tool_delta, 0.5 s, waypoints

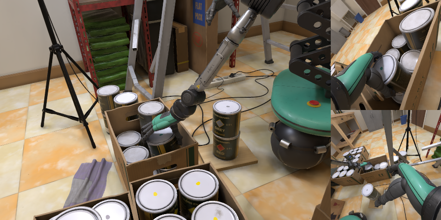R 227 248 1137, 4 65 -76, -100 8 2, 96, tips 15 -12 123, 21 106 124, 4 106 125, -13 107 122, -28 104 102. L -46 567 733, -3 100 1, 96 3 -27, 96, tips 12 10 122, 21 -118 116, 3 -116 118, -12 -113 117, -28 -112 97. Camera 791, -4 52 86, 100 8 0

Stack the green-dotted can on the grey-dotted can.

R500501500500500500500 L502515500496501514500t503509497i499508506m501504504r500498500l500506504
